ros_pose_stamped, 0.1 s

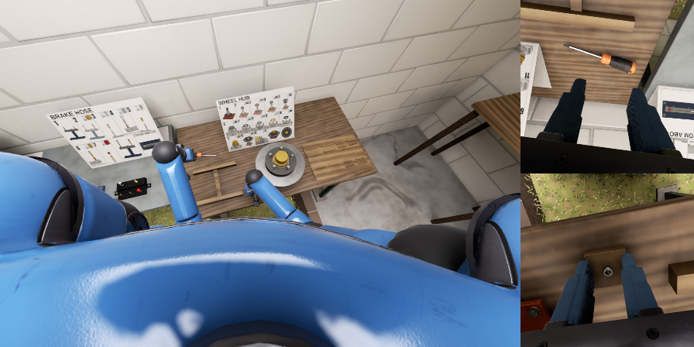R 360 52 20, 0 0 -100, -34 94 0, 31. L 427 352 246, 39 15 -91, -28 96 4, 44. Base. Camera 89 5 917, 40 3 -92, 8 -100 0
right_pose: {position: {x: 0.3601, y: 0.0517, z: 0.0200}, orientation: {x: 0.172, y: -0.985, z: 0.000, w: 0.000}}
right_gripper: {position: 0.0305}
left_pose: {position: {x: 0.4274, y: 0.3518, z: 0.2456}, orientation: {x: -0.135, y: 0.967, z: 0.050, w: 0.210}}
left_gripper: {position: 0.0440}
base: {forward: 0.0000, left: 0.0000, turn_left: 0.000}

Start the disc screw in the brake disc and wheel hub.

right_pose: {position: {x: 0.3602, y: 0.0517, z: 0.0187}, orientation: {x: 0.172, y: -0.985, z: 0.001, w: 0.000}}
right_gripper: {position: 0.0000}
left_pose: {position: {x: 0.4274, y: 0.3518, z: 0.2453}, orientation: {x: -0.135, y: 0.967, z: 0.050, w: 0.210}}
